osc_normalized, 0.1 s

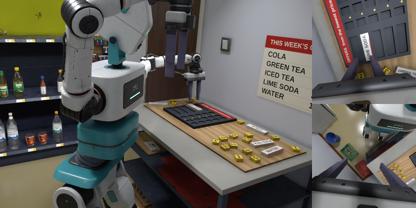R 340 -153 424, 0 0 -100, 0 100 0, 128. L 265 723 77, 6 0 -100, -75 -66 -5, 45. Base. Camera 536 -972 584, -28 91 -31, 95 31 5

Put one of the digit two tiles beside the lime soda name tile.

[0.000, 0.000, 0.000, 0.000, 0.000, 0.000, -1.00, -0.047, 0.161, 0.006, 0.096, 0.055, -0.097, 0.30, 0.000, 0.000, 0.000]
